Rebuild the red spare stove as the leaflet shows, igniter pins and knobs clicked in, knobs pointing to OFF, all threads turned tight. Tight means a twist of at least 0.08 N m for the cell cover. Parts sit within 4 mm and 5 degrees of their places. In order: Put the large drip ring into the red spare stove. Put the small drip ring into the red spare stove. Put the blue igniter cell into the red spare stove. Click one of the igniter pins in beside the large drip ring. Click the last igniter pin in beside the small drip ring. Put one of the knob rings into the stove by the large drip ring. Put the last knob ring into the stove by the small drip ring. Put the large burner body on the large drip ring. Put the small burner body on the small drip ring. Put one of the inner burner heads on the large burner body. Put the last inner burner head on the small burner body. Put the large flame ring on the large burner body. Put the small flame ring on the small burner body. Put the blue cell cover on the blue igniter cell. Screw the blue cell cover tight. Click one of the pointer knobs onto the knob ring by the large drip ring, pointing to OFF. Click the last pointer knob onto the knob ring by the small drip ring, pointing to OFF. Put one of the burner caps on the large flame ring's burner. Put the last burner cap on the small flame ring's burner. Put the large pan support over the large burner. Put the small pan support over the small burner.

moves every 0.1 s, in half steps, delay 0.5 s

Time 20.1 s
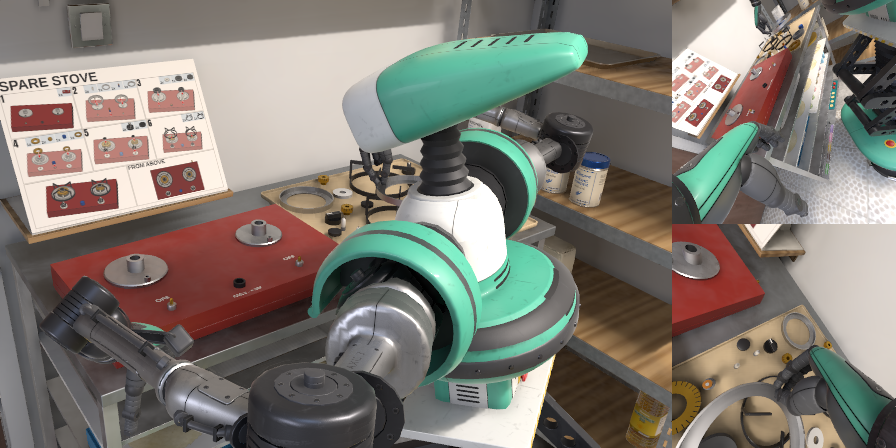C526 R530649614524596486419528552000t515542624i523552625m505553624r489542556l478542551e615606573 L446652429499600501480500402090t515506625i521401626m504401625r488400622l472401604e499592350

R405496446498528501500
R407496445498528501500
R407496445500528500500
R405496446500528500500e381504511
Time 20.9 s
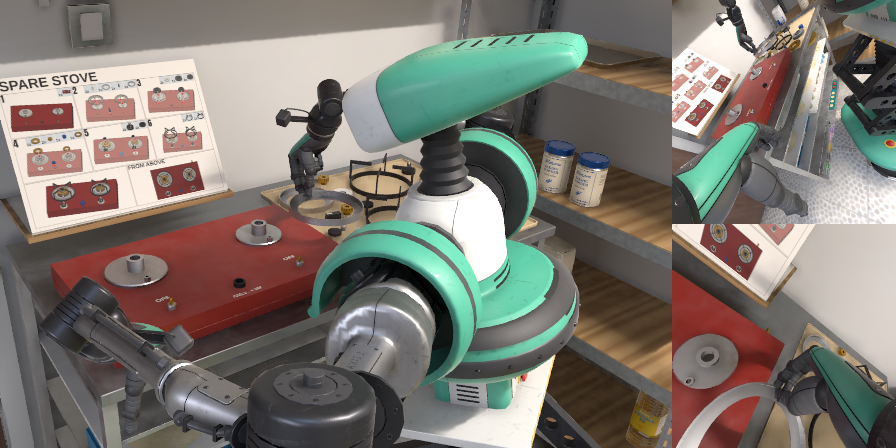C526 R489648589515596478448527581000t515542624i523552625m505553624r489542556l478542551e578608591 L446653429500600501480500402090t515506625i521401626m504401625r488400622l472401604e499592350

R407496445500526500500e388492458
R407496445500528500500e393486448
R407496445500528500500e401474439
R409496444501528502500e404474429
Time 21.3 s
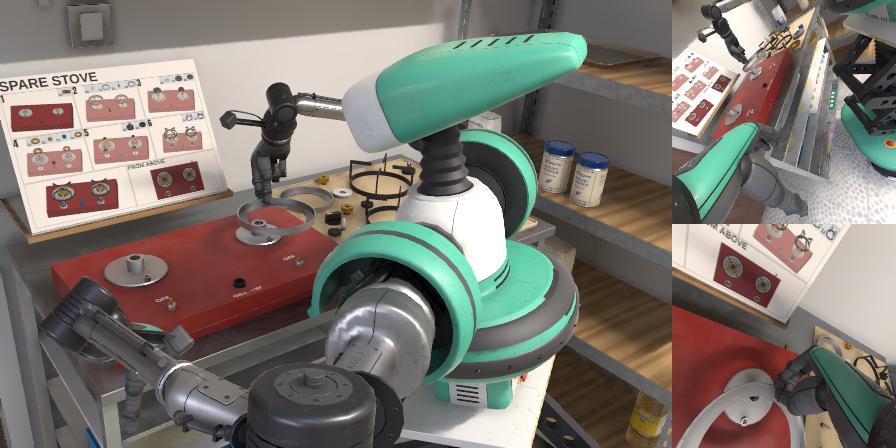C526 R468647577510596475467527590000t515542624i523552625m505553624r489542556l478542551e552609592 L446653429500600501480500402090t515506625i521401626m504401625r488400622l472401604e499592350

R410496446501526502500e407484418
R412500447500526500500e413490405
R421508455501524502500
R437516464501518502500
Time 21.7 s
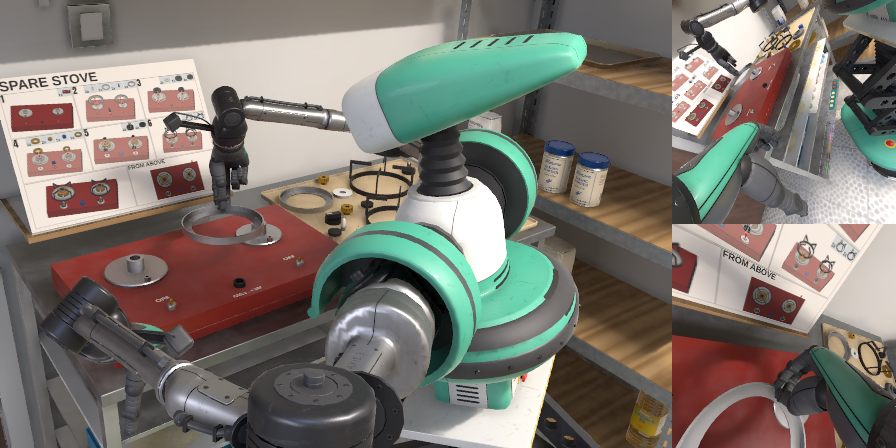C526 R447647565506596474486527595000t515542624i523552625m505553624r489542556l478542551e527608582 L446653429500600501480500402090t515506625i521401626m504401625r488400622l472401604e499592350

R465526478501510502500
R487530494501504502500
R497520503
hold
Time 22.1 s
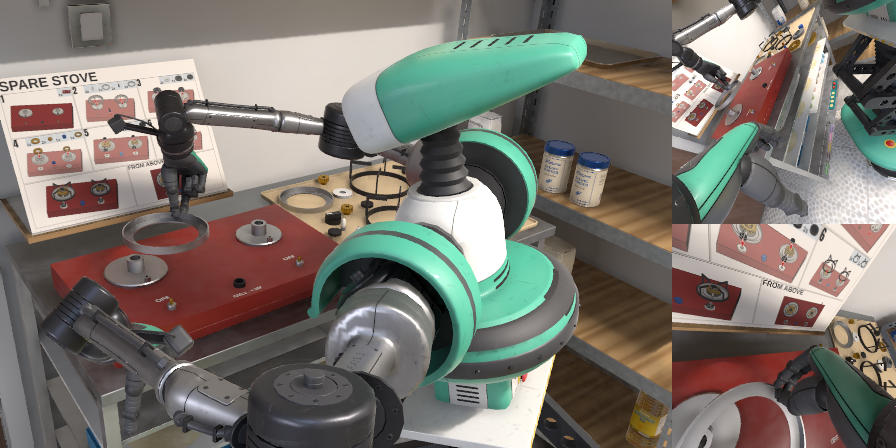C526 R427646554501597474507526596000t515542624i523552625m505553624r489542556l478542551e507604564 L446653429500600501480500402090t515506625i521401626m504401625r488400622l472401604e499592350

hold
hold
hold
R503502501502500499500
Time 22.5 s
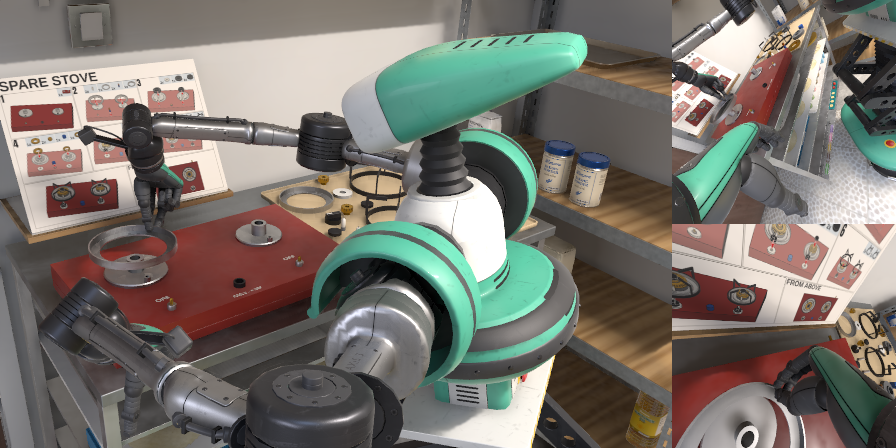C526 R418651548498597475515525596000t515542624i523552625m505553624r489542556l478542551e499605551 L446653429500600501480501402090t515506625i521401626m504401625r488400622l472401604e499592350

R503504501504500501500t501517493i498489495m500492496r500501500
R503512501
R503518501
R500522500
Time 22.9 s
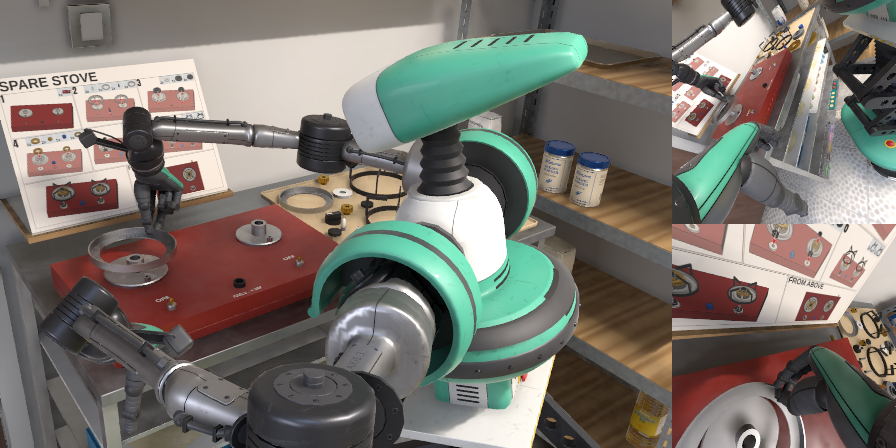C526 R418652548498597475515525596000t515542624i523552625m505553624r489542556l478542551e499605551 L446653429500600501480501402090t515506625i521401626m504401625r488400622l472401604e499592350

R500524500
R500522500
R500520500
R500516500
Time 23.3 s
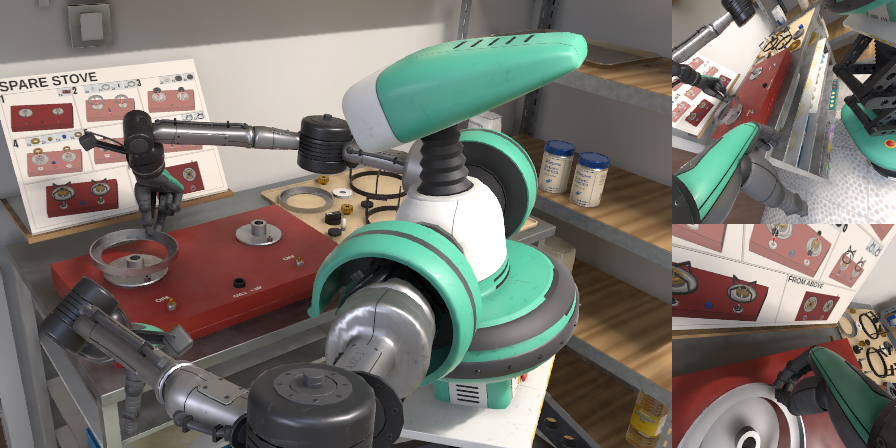C526 R418653549497597477515523596000t515542624i523552625m506553625r490543556l478542551e499606552 L446653429500600501480501402090t515506625i521401626m504401625r488400622l472401604e499592350

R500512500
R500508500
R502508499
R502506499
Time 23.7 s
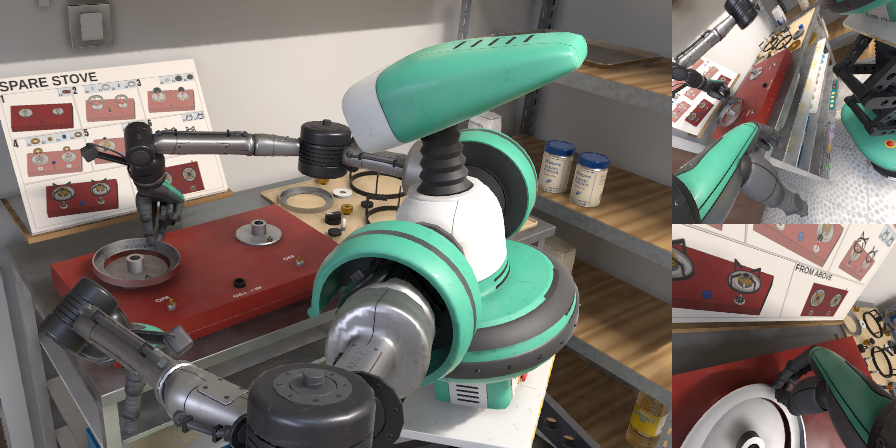C526 R418659549497597477515523596000t515542624i523552625m506553625r490543556l478542551e499609552 L446653429500600501480501402090t515506625i521401626m504401625r488400622l472401604e499592350

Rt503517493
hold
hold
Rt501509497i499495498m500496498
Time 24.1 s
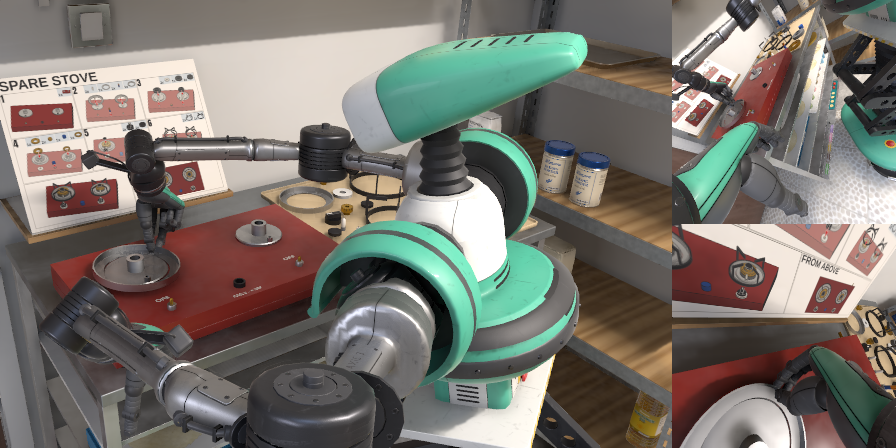C526 R418662549497597477515523596000t515542624i523552625m506553625r490543556l478542551e499610552 L446653429500600501480501402090t515506625i521401626m504401625r488400622l472401604e499592350

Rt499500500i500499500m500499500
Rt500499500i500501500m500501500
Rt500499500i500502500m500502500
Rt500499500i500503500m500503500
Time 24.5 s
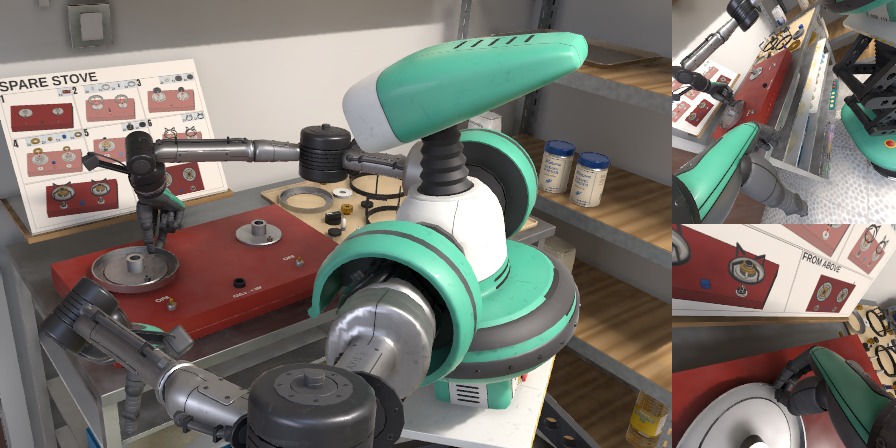C526 R418662549497597477515523596000t515542624i523552625m506553624r490543556l478542551e499611552 L446653429500600501480501402090t515506625i521401626m504401625r488400622l472401604e499592350

Rt500498499i500504500m500503500
Rt500497499i500506500m500503500
hold
Rt500498500i500506501
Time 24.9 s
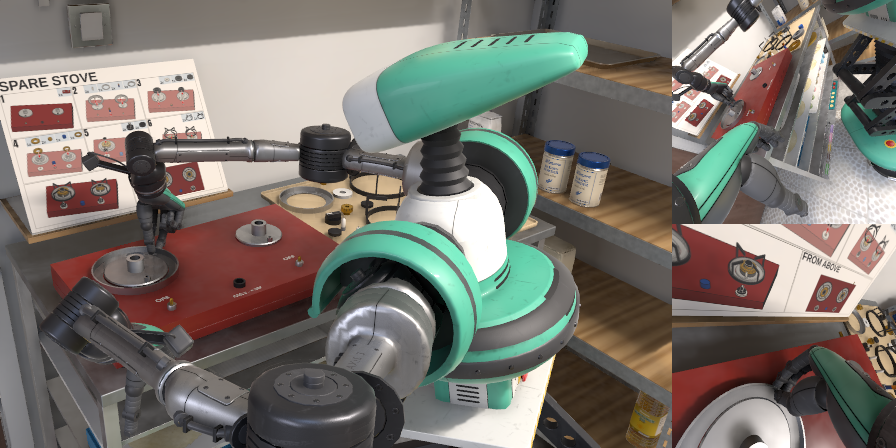C526 R418662549497597477515523596000t515539624i524552625m506553624r490543556l478542551e499611552 L446653429500600501480501402090t515506625i521401626m504401625r488400622l472401604e499592350

hold
R501488502t500498501i501506502m500502501r500498503l501498504
R504468505500502500500i501507502r500499503l500499503
R520456516500504500500i501502501m500502501r500498506l501498506
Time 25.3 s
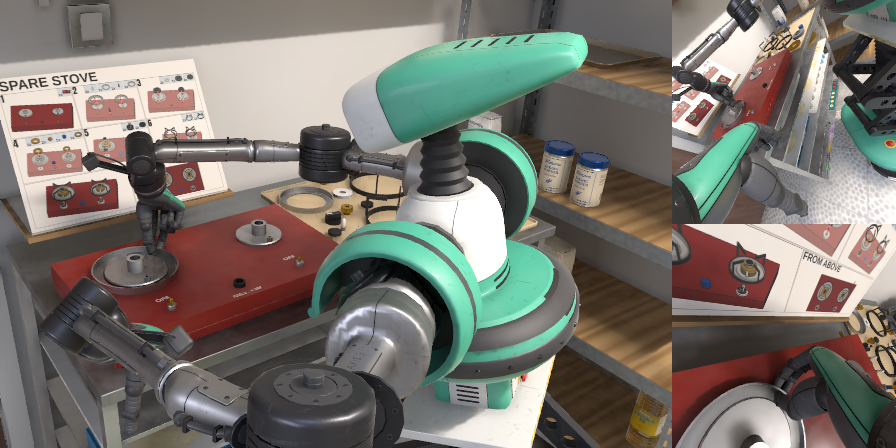C526 R418662548497597477515524596004t515537624i523555624m506557624r490543556l478542551e499611552 L446653429500600501480501402090t515506625i521401626m504401625r488400622l472401604e499592350

R545458533500504500500t501499500i500499500l500499503e535480558
R566472551498506501500i500497500r500500502l500500503e552488579
R579484564498508501500r500500502l500500502e565496586
R582494567498508501500r500499503l501499502e572490581
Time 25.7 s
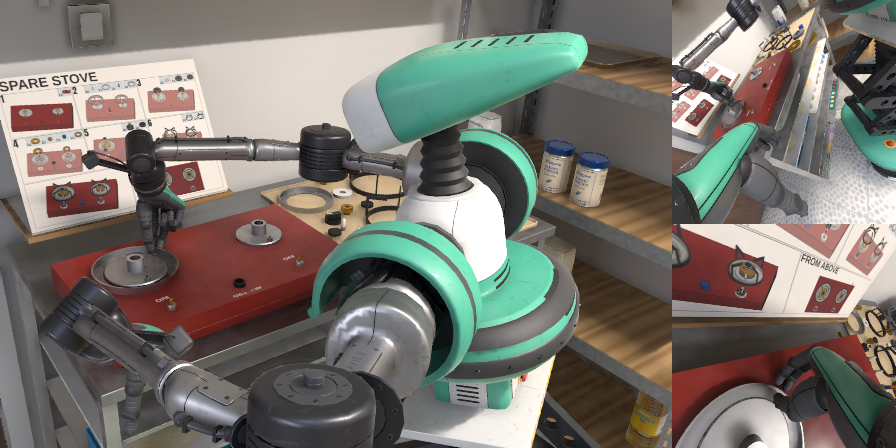C526 R418661549498597477515523596010t514535624i524561625m506558625r490542558l478540553e499610552 L446653429500600501480501402090t515506625i521401626m504401625r488400622l472401604e499592350

R584500567497508499500l501500502e580488572
R584502567499508498500r500500502l501500501e580496561
R585504568499508498500e582502555
R583506571497508499500
